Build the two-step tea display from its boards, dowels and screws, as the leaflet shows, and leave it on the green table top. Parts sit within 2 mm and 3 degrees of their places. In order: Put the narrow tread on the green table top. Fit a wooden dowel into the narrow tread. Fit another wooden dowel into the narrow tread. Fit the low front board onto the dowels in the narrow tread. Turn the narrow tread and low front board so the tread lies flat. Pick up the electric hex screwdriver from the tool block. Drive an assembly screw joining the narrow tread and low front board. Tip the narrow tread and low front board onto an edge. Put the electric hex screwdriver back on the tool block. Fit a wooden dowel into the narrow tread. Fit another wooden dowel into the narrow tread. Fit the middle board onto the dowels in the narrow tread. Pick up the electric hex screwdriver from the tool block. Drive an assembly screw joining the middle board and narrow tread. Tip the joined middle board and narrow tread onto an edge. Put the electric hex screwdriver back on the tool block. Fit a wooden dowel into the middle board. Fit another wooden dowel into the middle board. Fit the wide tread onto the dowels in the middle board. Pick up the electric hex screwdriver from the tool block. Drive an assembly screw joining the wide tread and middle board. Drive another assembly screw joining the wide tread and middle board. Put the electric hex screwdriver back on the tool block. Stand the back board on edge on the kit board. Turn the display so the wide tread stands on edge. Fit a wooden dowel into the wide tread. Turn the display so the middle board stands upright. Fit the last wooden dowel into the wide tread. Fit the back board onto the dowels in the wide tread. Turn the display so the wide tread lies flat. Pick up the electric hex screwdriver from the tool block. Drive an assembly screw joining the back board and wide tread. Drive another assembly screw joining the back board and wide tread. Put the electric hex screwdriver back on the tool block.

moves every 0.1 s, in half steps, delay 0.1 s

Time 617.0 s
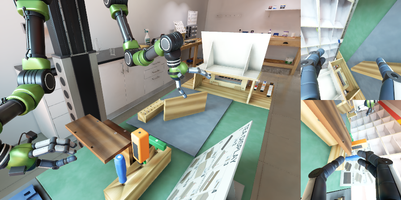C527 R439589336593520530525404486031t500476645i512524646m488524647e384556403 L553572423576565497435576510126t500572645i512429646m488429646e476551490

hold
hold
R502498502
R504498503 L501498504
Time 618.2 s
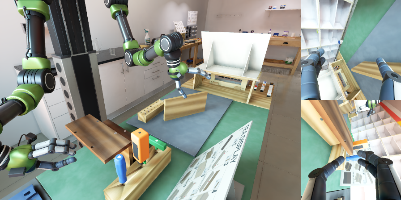C527 R437591335593520532524404490031t500476645i512524646m488524647e384556402 L552572421576565494436576515126t500572645i512429646m488429646e476551490

L446498427515542496500
R492504501496498499500 L444500431515542496500
L441500434515542496500
L439504438515542496500
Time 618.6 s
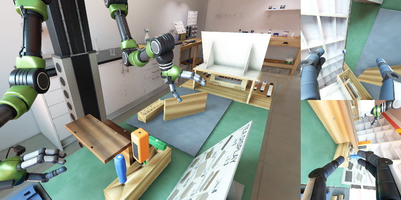C527 R431596333591519536522403496031t500476645i512524646m488524647e381553397 L541572405574564479446574540126t500572645i512429646m488429646e472549484

L435502437515540496500
L429504438515540496500
L426504442517540496500
L423508446517542496500
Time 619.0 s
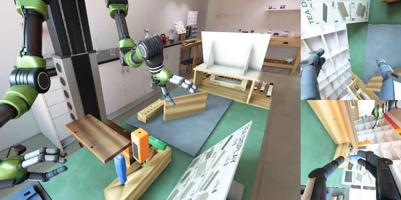C527 R431596333591520536522403496031t500476645i512524646m488524647e382553398 L530573395569565469459571557126t500572645i512429646m488429646e469548480

L423508450517540496500
L420510453516540498500
L418510455518540499500
L415512459521540497500
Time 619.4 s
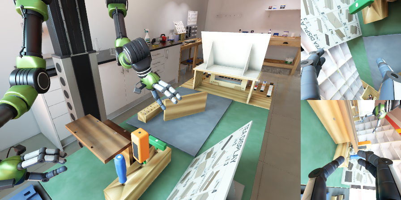C527 R431596333591520536522403496031t500476645i512524646m488524647e382553398 L515575385561568459477564573126t500572645i512429646m488429646e464547476

L413512460521540497500
L412512464519540497500
L412514468518540499500
L413516474520538499500
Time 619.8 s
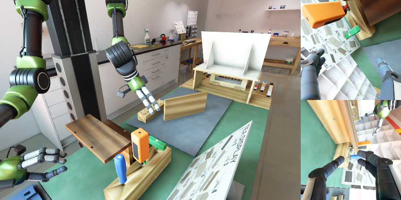C527 R431596333591520536522403496031t500476645i512524646m488524647e382553398 L497578376550573454501553585126t500572645i512429646m488429646e457544472

L410516478522538499500
L410516480522538499500
L409516484522538499500
L409518488522538499500
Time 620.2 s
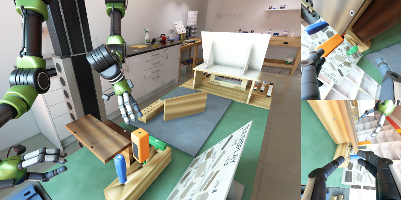C527 R431596333591520536522403496031t500476645i512524646m488524647e382553398 L483581372541579454520542589126t500572645i512429646m488429646e453542469

L410518492522538501500
L410520496522538501500
L411520498522538501500
L411518502522538501500
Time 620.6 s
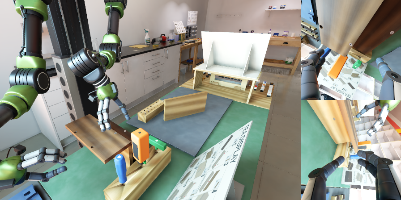C527 R431596333591520536522403496031t500476645i512524646m488524647e382553398 L466585371530585457541530586126t500572645i512429646m488429646e447540466

L412520505524538502500
L412520507524538502500
L416518505522534501500
L443512505514524500500
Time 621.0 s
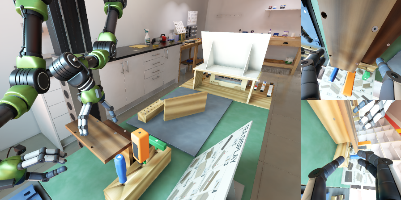C527 R431596333591520536522403496031t500476645i512524646m488524647e382553398 L450589371520591464560517578126t500572645i512429646m488429646e440537464

hold
hold
hold
hold
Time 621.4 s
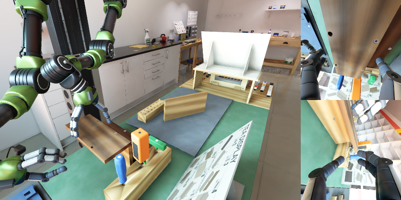C527 R431596333591520536522403496031t500476645i512524646m488524647e382553398 L445590371517593467566514574126t500572645i512429646m488429646e437535462

L499498504
hold
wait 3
R499496504 L501498504
hold
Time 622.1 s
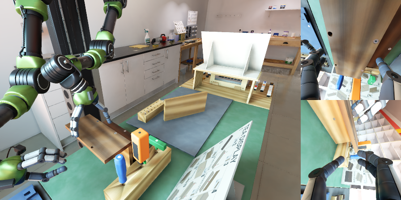C527 R431596333591520536522403496031t500476645i512524646m488524647e382553398 L445590371517593467566514574126t500572645i512429646m488429646e437535463

hold
hold
L505518497
L507536491502500500500
L510544487
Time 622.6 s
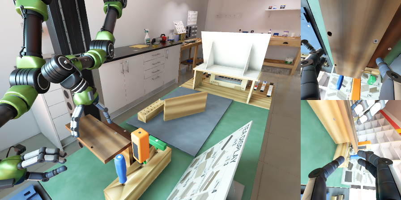C527 R431596333591520536522403496031t500476645i512524646m488524647e382553398 L445591371517593467566514574126t500572645i512429646m488429646e438535462

L508536489
L505522495
hold
hold
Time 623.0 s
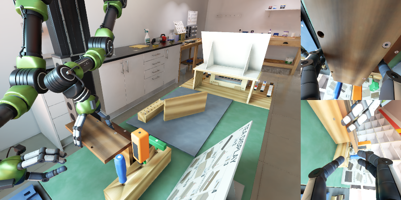C527 R431596333591520536522403496031t500476645i512524646m488524647e382553398 L446598369517593468566513574126t500572645i512429646m488429646e438531459

Lt500495500i500505500m500505500
Lt500488500i500513500m500512500
Lt500488500i500512500m500512500
Lt500495501i500503501m500503501
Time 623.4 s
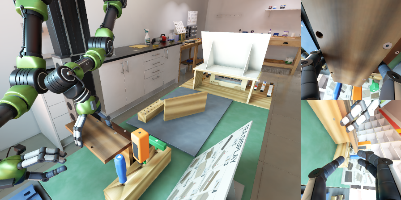C527 R431596333591520536522403496031t500476645i512524646m488524647e382553398 L447599369517593468566513574114t500566646i512435647m488435647e438531459

Lt500482503i500513503m500514503
Lt500460501i500530503m500531503
Lt500447494i500541499m500542499
Li500541499m500542499
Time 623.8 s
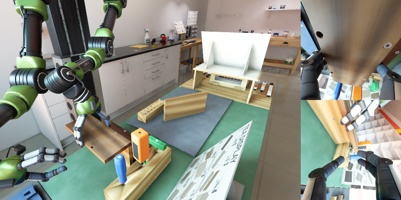C527 R431596333591520536522403496031t500476645i512524646m488524647e382553398 L447599369517593468566513574105t500561646i512439647m488438647e438531459

Lt500447492i500543498m500544498
Lt500448492
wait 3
R487514532501488492500 L501476506486498510500
R472532563500478486500 L506456513475498520500
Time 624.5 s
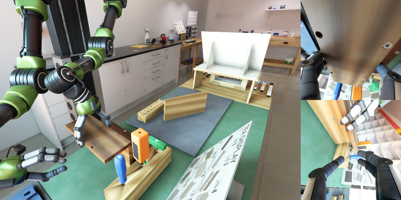C527 R431596333591519536522403496031t500476645i512524646m488524647e381553398 L447599369517593468566513574103t500560646i512439647m488438647e438533460

R463544585501472480500 L509440518465498527500
R460544589500470476500 L509440520465498529500
R460546589498472473500 L509438522465498527500
R463544583498474475500 L509446520465500527500
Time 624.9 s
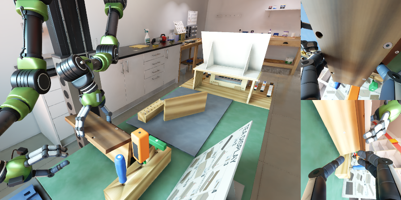C527 R425603345586509550512401498031t500476645i512524646m488524647e380555401 L448591370504588453562535571103t500560646i512440647m488439647e443544471

R475530557498482484500 L509454518468500525500
R488512528 L509464518468500525500
L509470518468498525500
L509478520468498525500
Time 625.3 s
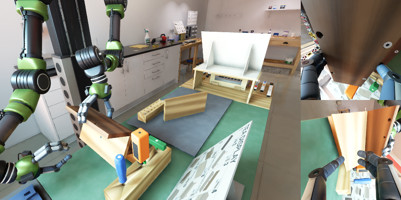C527 R420609356580500560500400500031t500476645i512524646m488524647e379555402 L449583373489574433552562559103t500560646i512440647m488439647e448554485

L509482520468498525500
L509488520468500525500
L509494520467500527500
R499498504 L509500518467498527500
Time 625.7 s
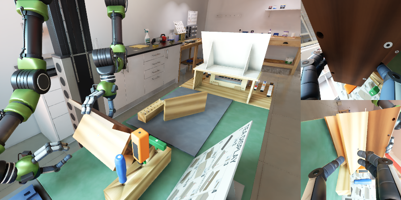C527 R420609356580500560500400500031t500476645i512524646m488524647e379555402 L450581375480558421541578547103t500561646i512441648m488440647e450558494

L507504517467498527500t500446493i500540498m500541498
L507510517465498527500
L507516517465500527500
L507520519465500527500
